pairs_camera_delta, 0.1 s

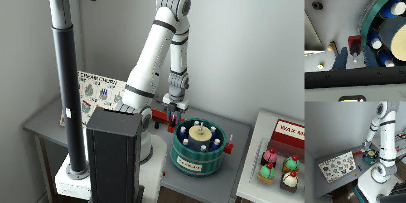R 98 84 1456, -6 80 59, 89 32 -34, 35. Base. Camera 1852, 6 -80 -59

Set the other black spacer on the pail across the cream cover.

position x=+1 y=-35 z=-25 rotation rx=+0.0 ry=-0.2 rz=-0.2
